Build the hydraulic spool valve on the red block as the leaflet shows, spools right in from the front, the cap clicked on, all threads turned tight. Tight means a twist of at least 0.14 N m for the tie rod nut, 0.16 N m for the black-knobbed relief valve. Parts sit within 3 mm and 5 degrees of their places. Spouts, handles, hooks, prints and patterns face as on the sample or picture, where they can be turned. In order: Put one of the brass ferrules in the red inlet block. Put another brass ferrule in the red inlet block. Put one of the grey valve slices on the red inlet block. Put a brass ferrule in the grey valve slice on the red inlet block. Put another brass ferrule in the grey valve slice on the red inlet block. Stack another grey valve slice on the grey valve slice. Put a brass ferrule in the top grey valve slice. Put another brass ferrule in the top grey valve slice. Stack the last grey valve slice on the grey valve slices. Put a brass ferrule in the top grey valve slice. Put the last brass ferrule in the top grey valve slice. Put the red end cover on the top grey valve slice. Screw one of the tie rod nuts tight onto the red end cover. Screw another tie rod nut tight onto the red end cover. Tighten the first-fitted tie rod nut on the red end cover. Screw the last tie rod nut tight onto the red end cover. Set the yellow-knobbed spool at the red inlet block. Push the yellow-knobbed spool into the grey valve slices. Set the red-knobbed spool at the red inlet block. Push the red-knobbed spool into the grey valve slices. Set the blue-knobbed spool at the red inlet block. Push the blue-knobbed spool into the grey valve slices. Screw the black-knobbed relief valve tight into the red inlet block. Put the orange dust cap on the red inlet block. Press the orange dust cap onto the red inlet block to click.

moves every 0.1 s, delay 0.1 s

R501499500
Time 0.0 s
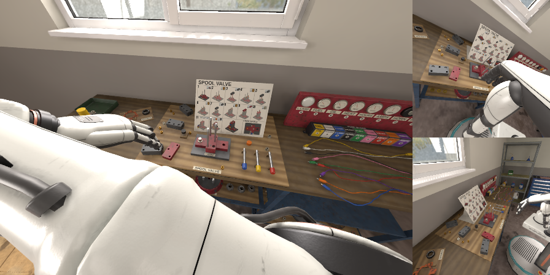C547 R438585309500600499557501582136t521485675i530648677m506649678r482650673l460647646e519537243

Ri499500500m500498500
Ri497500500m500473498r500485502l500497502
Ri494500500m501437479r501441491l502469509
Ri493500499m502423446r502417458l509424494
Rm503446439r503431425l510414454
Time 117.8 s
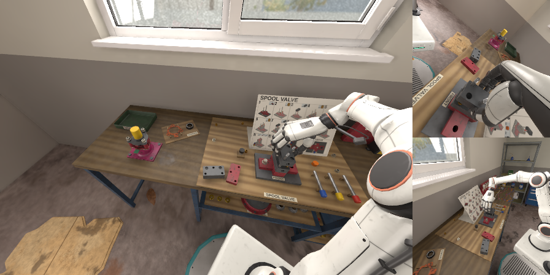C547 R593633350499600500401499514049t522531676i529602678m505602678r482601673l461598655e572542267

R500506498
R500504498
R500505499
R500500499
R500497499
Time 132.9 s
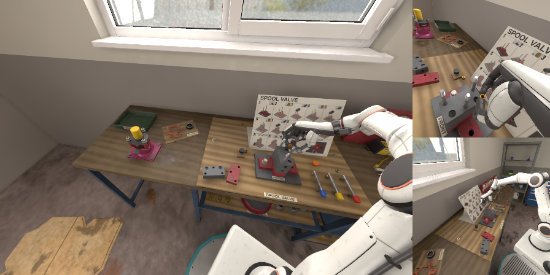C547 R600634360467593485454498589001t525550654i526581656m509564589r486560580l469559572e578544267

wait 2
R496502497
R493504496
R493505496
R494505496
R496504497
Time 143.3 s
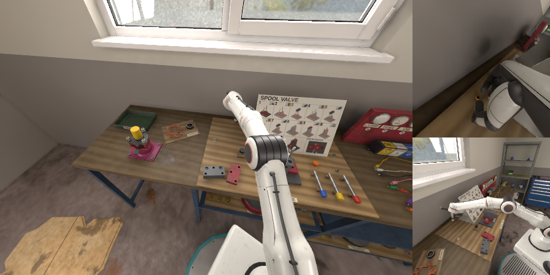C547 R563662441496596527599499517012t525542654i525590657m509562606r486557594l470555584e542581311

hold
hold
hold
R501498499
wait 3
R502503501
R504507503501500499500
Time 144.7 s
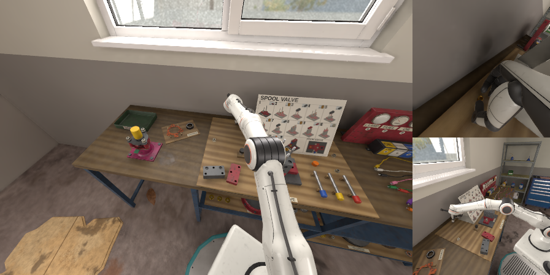C547 R565667443497596527599498517012t525542654i525590657m509562606r486557594l470555584e542585313

hold
hold
Rt499503501i500497500
R500498498t500506501i501495500
Rt500505500i501495500
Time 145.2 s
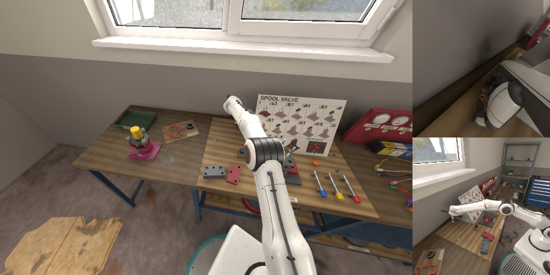C547 R565669443497596528599498517010t524544655i525589657m509562606r486557594l470555584e542586314

Rt500504500i500494500
Ri500495500
Rt500502500i501494500
Rt500500499i500497499
Rt501505497i501493496m500500496r500501497l500500498
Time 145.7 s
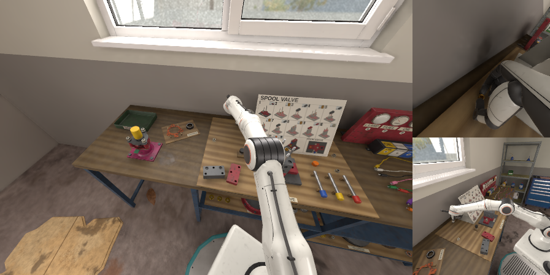C547 R565668443497596528599498517002t524548655i526582658m509562606r486557594l470555584e542586313

Rt502511494i502490493m500499495r500500496l501500496
Rt501512494i502489493r500500496l501501496
Rt501513494i502488494m500500495r499500496l501501496
Rt501513495m500500495r499500496l501501496
Rt502513495r500500496
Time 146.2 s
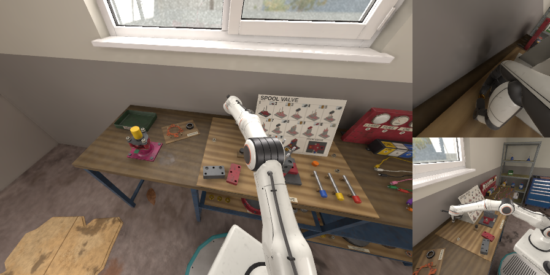C547 R565669443497596528599498517000t524549654i526581656m509561599r486557588l470556579e542586313

Rm500500496r500501496l500501497
Rm500500496r500501496l500501497
R500497499
R500491498m500501496r500501496l500501497
R498485497500499499500
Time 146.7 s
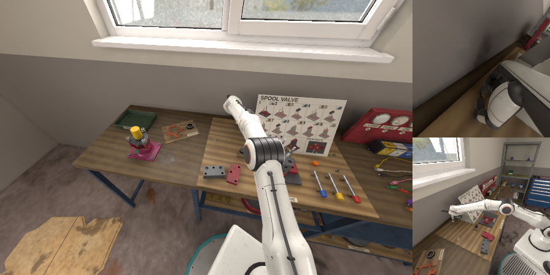C547 R565668443497596528599498517000t524550654i526581656m509561593r486558583l470558575e542586313

R489482491498499496500
R477483484496500492500m500502498r499502499l500501499
R466482477494500488500
R460483471492499485500
R463483468492498486500
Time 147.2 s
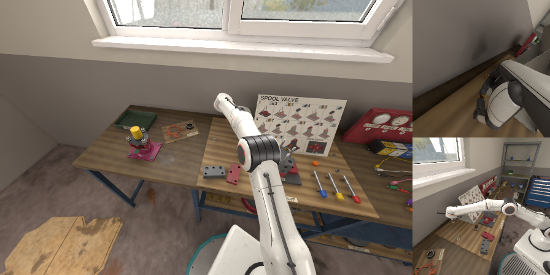C547 R555659435510597522597486519001t524550654i526581656m509564589r486560580l469560572e536581311

R469484464493497489500
R481483460494496494500
R489482456495495498500
R500482455496494502500
R507484453496493504500
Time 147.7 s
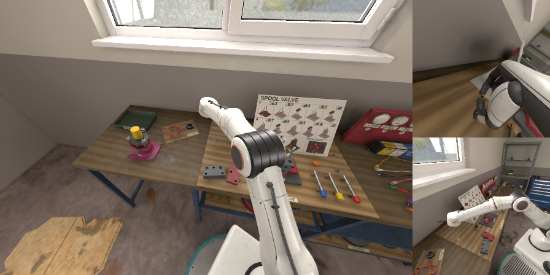C547 R543651414522597514593475528002t524550654i526581656m509564589r486560580l469560572e528566299

R511483451496492506500
R512482449497491507500
R512481449497491508500
R512482449497492508500
R513482449497492508500
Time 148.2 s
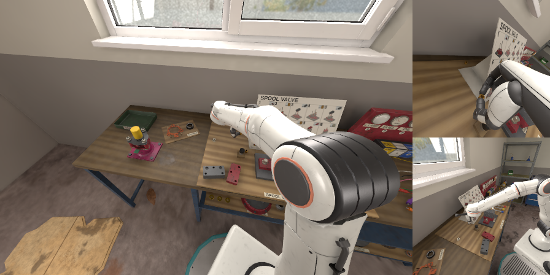C547 R548642388508599512589488544002t524550654i526581656m509564589r486560580l469560572e538542273

R513483449496491507500
R513482450496491507500
R513482449497491508500
R514482450497492508500
R516483451497492507500
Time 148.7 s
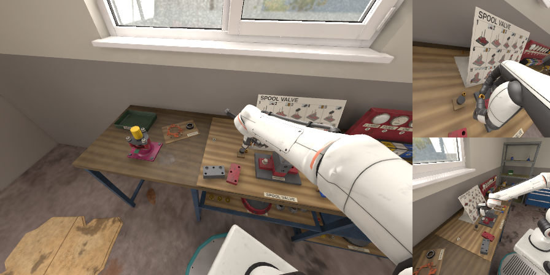C547 R554633361492599508581501559002t524550654i526581656m509564589r486560580l469560572e546532240

R519483452496492507500
R521484453496492507500
R524484454496492508500
R526484455496493507500
R528486459497494506500
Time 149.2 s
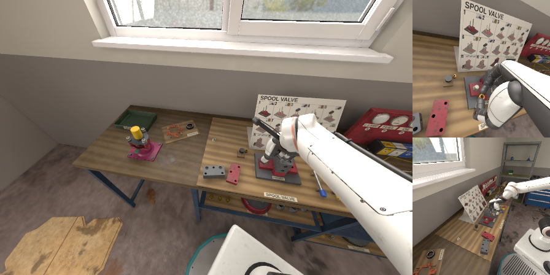C546 R564625336478597502570515570002t524550654i526581656m509564589r486560580l469560572e545534210

R529489466498495505500
R531495476500497503500
R534500486502500501500
R536507499504502499500
R538512509506504497500
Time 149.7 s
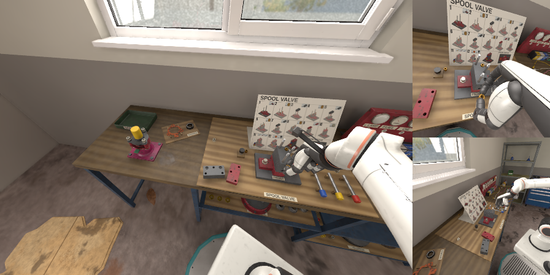C546 R580622323472596503565517574002t524550654i526581656m509564589r486560580l469560572e532538203

R540517517508506495500
R539519522510508494500t503513494i502488494r500501499
R529517523509507494500
R517514521507505495500
R503510518504503496500
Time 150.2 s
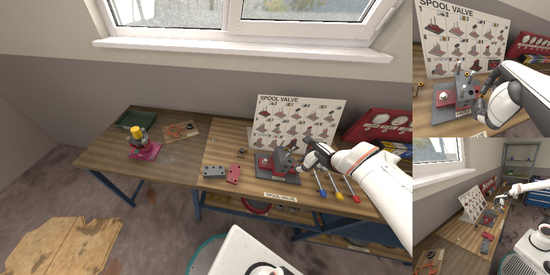C547 R598631333480596519573502568002t524550654i526581656m509564589r486561579l469560572e535534215

R495506514502502498500
R493503509
hold
hold
hold
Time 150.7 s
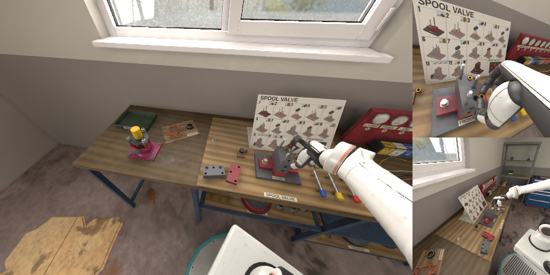C547 R597634339482596521574499567002t525550654i526581656m509564589r486561579l469560572e539533218

hold
hold
R501500500
hold
hold
R500500500
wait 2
R499501501
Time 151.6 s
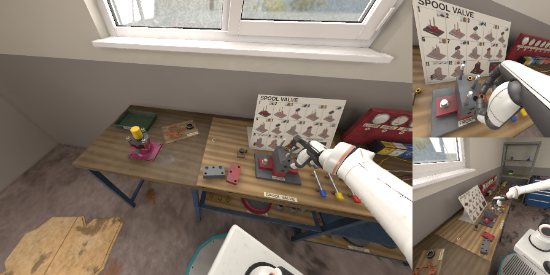C547 R597634339482596522574499567002t525550654i526581656m509564589r486561579l469560572e539533218

R497504504
R496505505
R496505505
R498503503
R499503501
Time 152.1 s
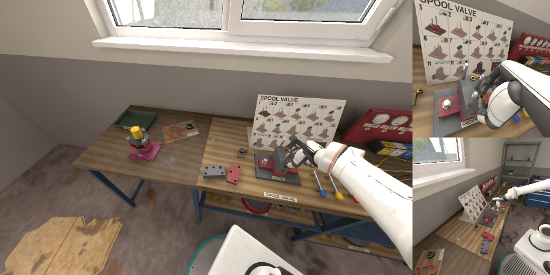C547 R596636341482596521574499567002t525550654i526581656m509564589r486561579l469560572e540532220

hold
hold
hold
R501500499
R501500498
hold
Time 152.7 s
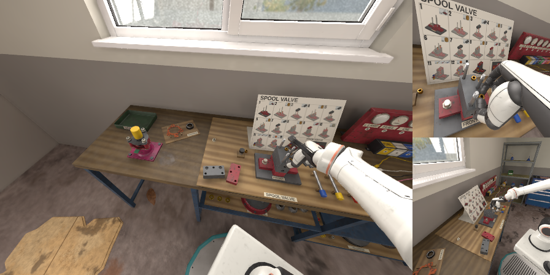C547 R596637341482596522574499567002t525550654i526581656m509564589r486561579l469560572e541532220

R500501499
hold
R500503500
R500504500
R500504500
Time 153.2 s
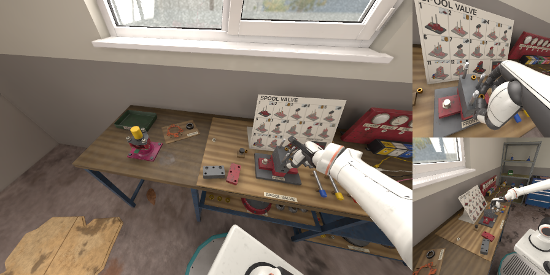C546 R596638341483596522574499567002t525550654i526581656m509564589r486561579l469560572e541532220

hold
R500503499
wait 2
R500501499t501506498i501494498
R500500499t499500500i500499500
R500499499t500499500i500501500
R500497499t500498500i500502500
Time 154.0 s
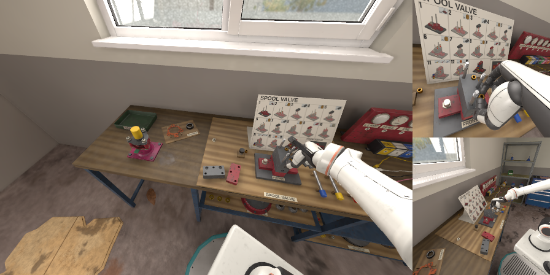C547 R596638341482596522574499567003t524549654i526582657m509564589r486561579l469560572e541532220

R500493499i500502499
R500489499t500505499i500496498m500498517r500496514l501496512
R500491500t501514495i502487494m500498513r500497511l501496510
R501494500t502521491i504481490m500499506r500499505l501499504
Rt500498502i500502502m499500505r500500504l501500504
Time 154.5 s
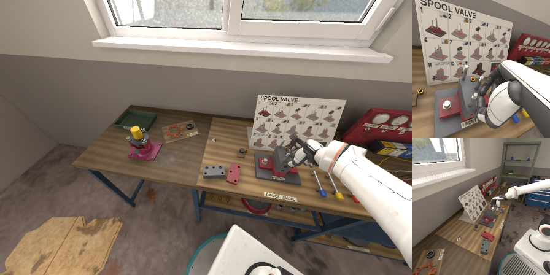C546 R596634341483596522574499567000t525556651i527575653m509562601r486557590l469556581e540533219

R500500499t499498504i498501505
R500503500t499499503
R500504500t500503501i500497501l500500501
R500505500t500504500
R500508499t501508496i502491495m500501498r500500498l500500498
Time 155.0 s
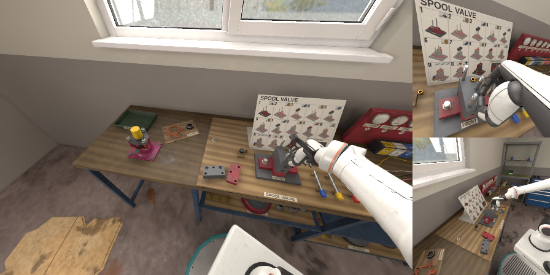C546 R596635341483596522574498567000t525557654i527576657m509561605r486557593l470556585e540533219

R500509499t502515492i503484490m500500495r500500496l501500496
R500509500t503521488i504478486r500500496l501501496
R499507500t503520489i504480487m500500495r500500496l501501496
Rm500500495r500500496l501501496
Rr500501496
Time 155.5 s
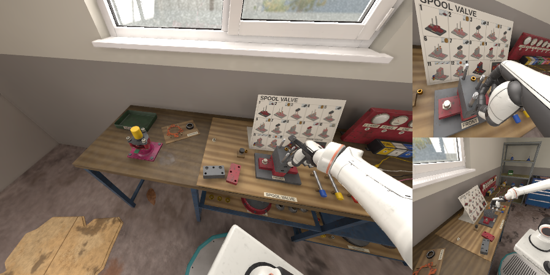C546 R596636342483596522575498567000t525559652i527573655m509562599r486557588l470557580e541532220

Rm500500496r500501496l500501497
R499505499m500500496r500501496l500501497
R500499499m500500496r500501496l500501497
R501492498t503519490i504481488m500500497
R506486493t502511493i503489492m500500501r499500501l501499501
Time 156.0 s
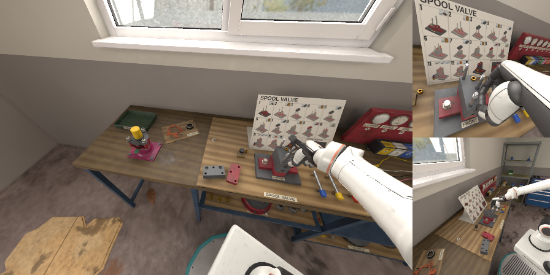C547 R596636341482596521574499567000t525559653i527573655m509562593r486558582l470558574e540532220

R511483487t500495500i499504498m500500503r499500505l501497504
R511486486t499484504i496515501m500500513r500499506l501498508
R510491489t498483504i492517502m500499510r500499510
R506496494t499489502m500501508l500500505
Rt500496499r500500503
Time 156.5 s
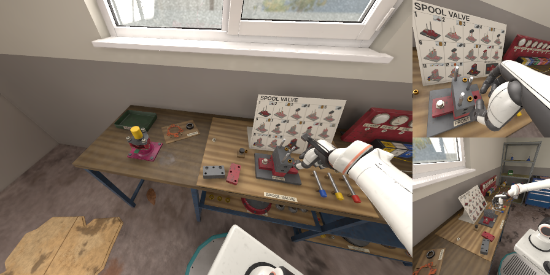C546 R601629336482596522574498567009t524544656i525588656m509561604r486557591l470556582e536533216

Rr500500501l500500502
hold
R500499500r500500501
R500494500
R500488499
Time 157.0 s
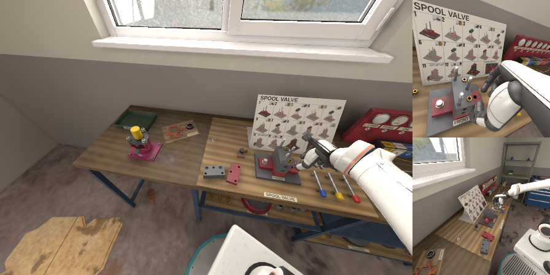C547 R601629336482596522574499567013t524542654i524591657m509562605r486557594l470556584e536533216

R500486499
R501488499
R501493500
R500498500
hold
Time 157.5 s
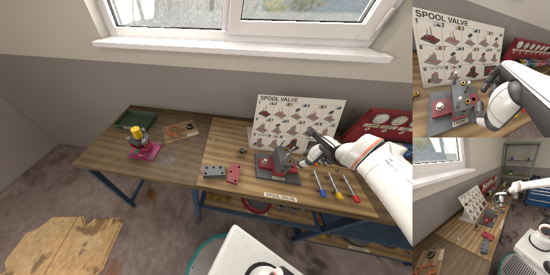C546 R601623336483596522574498567013t524542654i524591657m509562605r486557594l470556584e535534214

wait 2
Rt500496506i499505507m500500506r500500501
Rt500481518i497523519m498505529r499498519l501497507
Rt500462522i499542521m496534560r497515555l501500536
Rt500455514i502546510m496567561r494557574l496533565
Rt498463503i506526501m499578539r497588555l488583555
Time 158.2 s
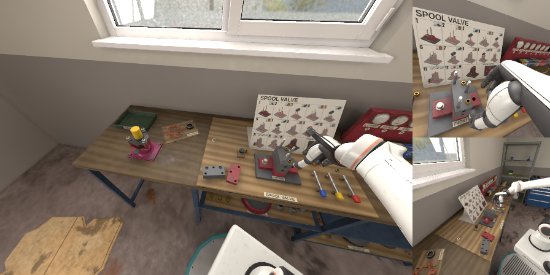C546 R600624336482596522574499567068t524514676i522627679m507579655r485561636l471552610e535534214

Rt497480498i507514498m500552512r499574521l489587522
Rt498491498m501525501r502533502
Rr501513498l500519491
hold
hold
